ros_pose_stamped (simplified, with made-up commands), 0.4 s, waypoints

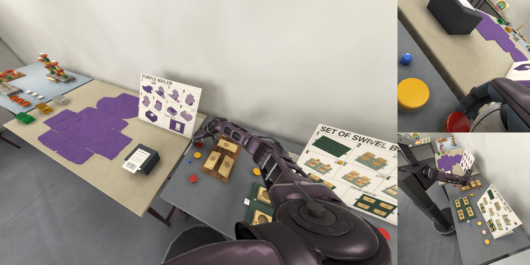R 550 -180 19, 0 0 -100, 50 87 0, 34, tips 13 16 105, 20 62 105, 5 63 105, -8 34 55, -18 33 50. Base. Camera 125 -28 646, 62 -22 -76, -33 -94 0
pose: {position: {x: 0.5502, y: -0.1804, z: 0.0194}, orientation: {x: 0.259, y: 0.966, z: 0.000, w: 0.000}}
gripper: {position: 0.0336}
thumb: {thumb_x: 0.0127, thumb_y: 0.0163, thumb_z: 0.1046}
index: {index_x: 0.0203, index_y: 0.0624, index_z: 0.1054}
middle: {middle_x: 0.0051, middle_y: 0.0626, middle_z: 0.1052}
ring: {ring_x: -0.0081, ring_y: 0.0342, ring_z: 0.0552}
little: {little_x: -0.0178, little_y: 0.0327, little_z: 0.0496}
base: {forward: 0.0000, left: 0.0000, turn_left: 0.000}

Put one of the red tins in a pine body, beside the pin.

pose: {position: {x: 0.5502, y: -0.1805, z: 0.0194}, orientation: {x: 0.259, y: 0.966, z: 0.000, w: 0.000}}
gripper: {position: 0.0158}
thumb: {thumb_x: 0.0142, thumb_y: 0.0344, thumb_z: 0.1000}
index: {index_x: 0.0188, index_y: 0.0526, index_z: 0.1033}
middle: {middle_x: 0.0051, middle_y: 0.0526, middle_z: 0.1019}
ring: {ring_x: -0.0081, ring_y: 0.0342, ring_z: 0.0518}
little: {little_x: -0.0168, little_y: 0.0327, little_z: 0.0474}
